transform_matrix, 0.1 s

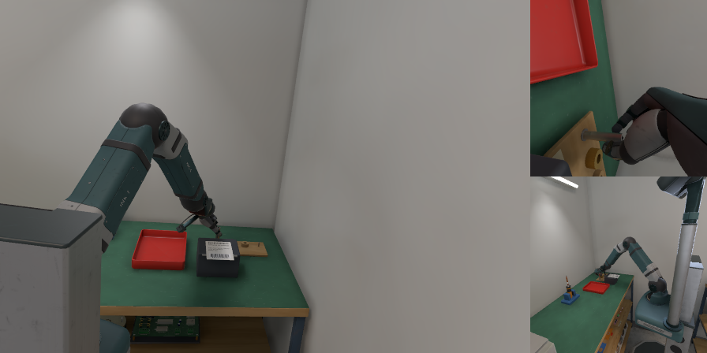R 714 -191 61, 31 -55 -77, 92 38 9, 7, tips 15 31 125, 15 63 126, 7 44 74. Base. Camera -516 -307 594, 97 -1 -26, 2 -99 13
matrix: -0.242 0.920 0.308 0.714 0.741 0.380 -0.553 -0.191 -0.626 0.094 -0.774 0.061; gripper: 0.007; thumb: 0.015 0.031 0.125; index: 0.015 0.063 0.126; middle: 0.007 0.044 0.074
base: 0.000 0.000 0.000

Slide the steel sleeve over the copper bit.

gripper: 0.000; thumb: 0.015 0.036 0.125; index: 0.016 0.057 0.126; middle: 0.007 0.044 0.073
